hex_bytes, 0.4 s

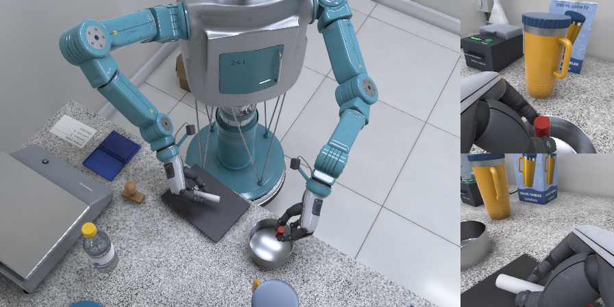R -59 1199 629, 69 71 -15, -22 1 -98, 5, tips 18 31 125, 16 57 126, 7 45 63. L 143 1165 508, -68 72 -15, -22 0 98, 4, tips 15 -33 124, 16 -59 125, 7 -45 63. Camera 1259, 1 84 54, 100 -1 0

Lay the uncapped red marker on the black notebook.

7C47F9855800800800FFF8008008008008008008008008007E78048CD800800800FFF800800800800800800800800800
